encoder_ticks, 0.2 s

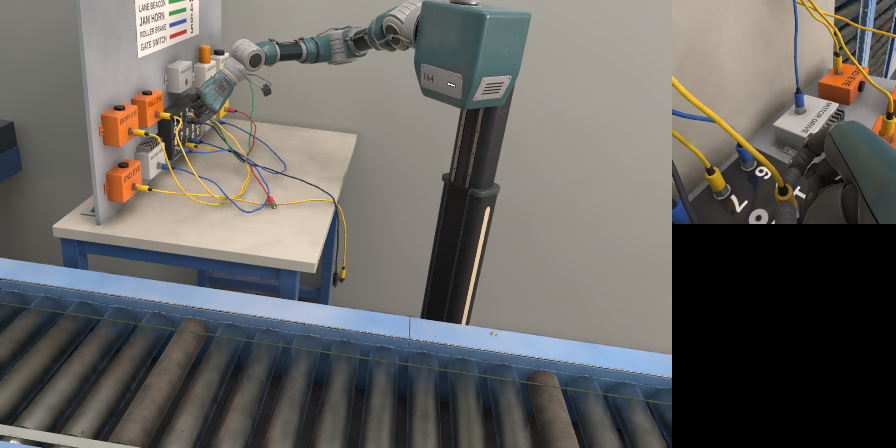R joints -27 69 23 105 59 -46 -62, 478 -519 1007, 41 -63 -66, 61 72 -31, 1, tips 15 37 105, 19 61 109, 7 45 63, -10 43 56, -22 42 51. Torso joints 804. Base. Camera 1139 989 1486, -56 -71 -43, -81 58 9
1742,2828,2304,3238,2717,1523,1344,1,15,37,105,19,61,109,7,45,63,-10,43,56,-22,42,51,804,0,0,2048

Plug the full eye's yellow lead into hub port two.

1742,2829,2304,3238,2717,1523,1344,1,21,61,87,26,30,83,7,46,62,-10,42,56,-21,42,51,804,0,0,2048
